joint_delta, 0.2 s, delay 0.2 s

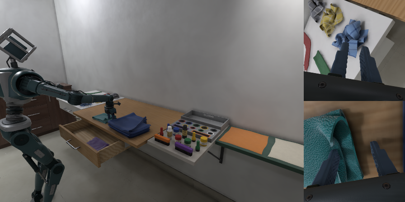R joints 61 51 -73 66 -96 69 11, 547 -378 848, 11 15 -98, 0 -99 -15, 52. L joints 106 80 -132 134 14 -40 -165, 456 270 992, 79 -19 -58, -61 -29 -74, 20. Torso joints 442. Base. Camera -189 -1526 1403, 71 64 -29, 66 -75 -1

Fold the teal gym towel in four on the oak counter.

R511511508515510517503499
